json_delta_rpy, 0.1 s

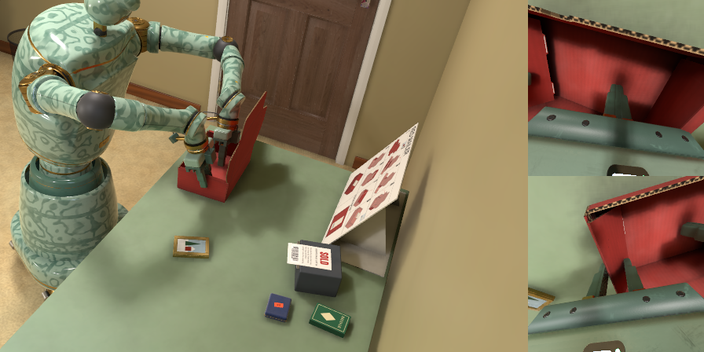R 589 -117 816, 23 15 -96, -5 99 14, 28. L 575 39 778, 7 -27 -96, -4 96 -27, 0. Base. Camera 1064 -1343 1830, -19 78 -59, 93 34 15

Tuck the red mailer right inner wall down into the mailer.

{"right": {"position": {"x": 0.1, "y": -1.6, "z": -2.5}, "rotation": {"roll": -1.6, "pitch": -1.6, "yaw": -0.2}, "grip": 0.20}}
